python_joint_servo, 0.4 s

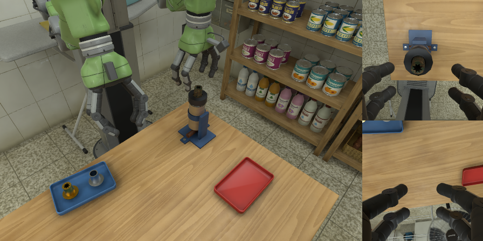R joints 7 -9 75 63 48 -131 -42, 588 -258 250, 42 -4 -91, 11 99 0, 38, tips 18 -27 146, 18 27 146, -18 27 146, -18 -27 146. L joints -24 13 72 34 75 -165 -166, 532 -7 232, 0 0 -100, 8 -100 0, 76, tips 18 46 147, 18 -46 147, -18 -46 147, -18 46 147. Torso joints 787. Base. Camera 953 -398 625, -55 45 -70, 63 78 0
right.servo_j([0.122, -0.149, 1.309, 1.101, 0.844, -2.294, -0.737])
right.gripper.move(0.038)
right.move_thumb(0.018, -0.027, 0.146)
right.move_index(0.018, 0.027, 0.146)
right.move_middle(-0.018, 0.027, 0.146)
right.move_ring(-0.018, -0.027, 0.146)
left.servo_j([-0.424, 0.221, 1.262, 0.586, 1.316, -2.882, -2.890])
left.gripper.move(0.076)
left.move_thumb(0.018, 0.046, 0.147)
left.move_index(0.018, -0.046, 0.147)
left.move_middle(-0.018, -0.046, 0.147)
left.move_ring(-0.018, 0.046, 0.147)
torso.move(0.787)
base.move(0.000, 0.000, 0.000)

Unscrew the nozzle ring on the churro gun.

left.servo_j([-0.406, 0.209, 1.070, 0.773, 1.247, -2.813, -3.006])
left.gripper.move(0.063)
left.move_thumb(0.018, 0.039, 0.147)
left.move_index(0.018, -0.039, 0.147)
left.move_middle(-0.018, -0.039, 0.147)
left.move_ring(-0.018, 0.039, 0.147)
